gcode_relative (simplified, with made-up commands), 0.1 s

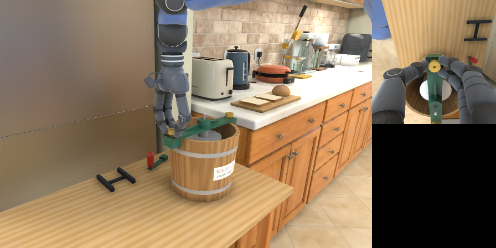R 586 -620 241, -1 0 -100, 86 -52 -1, 19, tips 0 -23 177, 15 18 178, -15 19 178. Base. Camera 290 39 513, 34 -88 -34, -93 -37 2

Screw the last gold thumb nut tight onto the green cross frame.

G91 G1 X-0.3 Y-0.5 Z0.5 A0.0 B0.1 C10.2 S25.6
M100 (thumb) 0.0 -1.4 -0.5
M100 (index) 0.0 1.8 0.0
M100 (middle) 0.0 1.8 0.0
